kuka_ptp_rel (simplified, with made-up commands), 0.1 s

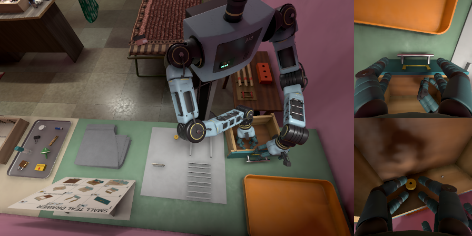R joints 54 17 -105 102 18 -78 43, 399 3 81, 52 3 -86, 43 85 29, 21, tips 18 -19 130, 19 18 130, -19 18 130, -19 -18 130. L joints 41 10 -52 81 37 -95 116, 493 30 148, 6 -6 -100, -39 -92 3, 94, tips 19 55 131, 19 -56 132, -19 -56 132, -19 55 132. Torso joints 823. Base. Camera 509 -421 947, -45 16 -88, 43 90 -6

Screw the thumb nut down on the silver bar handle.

R: PTP_REL {A1 -1.24, A2 -0.30, A3 1.61, A4 -0.49, A5 -0.11, A6 -1.40, A7 4.22}
R: GRIP(15.2)
R: SET_thumb({thumb_x 0.0, thumb_y 1.9, thumb_z 0.3})
R: SET_index({index_x 0.0, index_y -2.8, index_z -0.1})
R: SET_middle({middle_x 0.0, middle_y -2.9, middle_z -0.1})
R: SET_ring({ring_x 0.0, ring_y 2.5, ring_z 0.3})
L: PTP_REL {A1 -4.95, A2 6.23, A3 3.76, A4 7.12, A5 1.44, A6 4.55, A7 -0.70}
L: GRIP(75.8)
L: SET_thumb({thumb_x 0.0, thumb_y -4.5, thumb_z -0.1})
L: SET_index({index_x 0.0, index_y 4.4, index_z 0.0})
L: SET_middle({middle_x 0.0, middle_y 4.2, middle_z 0.3})
L: SET_ring({ring_x 0.0, ring_y -3.7, ring_z 0.3})
